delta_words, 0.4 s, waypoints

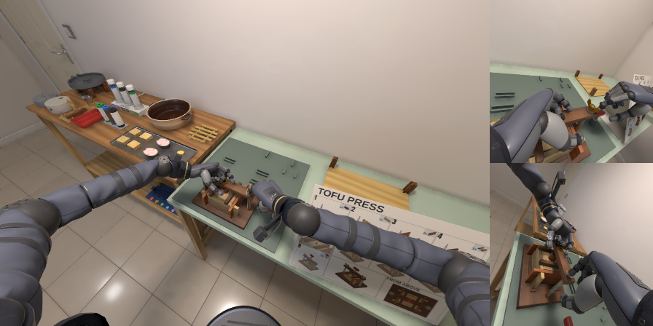R 34 536 340, -19 93 32, -48 -38 79, 25, tips 15 18 124, 14 74 125, 6 43 73, -10 41 66, -21 39 59. L -67 536 401, 70 53 -49, -59 3 -81, 30, tips 15 -16 125, 15 -77 125, 7 -44 74, -9 -40 66, -26 -38 60. Base. Camera 1515, 0 72 69, 100 0 0

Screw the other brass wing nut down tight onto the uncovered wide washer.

R left 20 down 2 away 16 tipaway 0 close 1t500500500i501499501m500500500r500500500l501500499 L right 2 down 11 near 4 tipnear 2 cw 1 tipright 1 close 1t500500500i500500500m500500500r501500502l500499501 B500500500
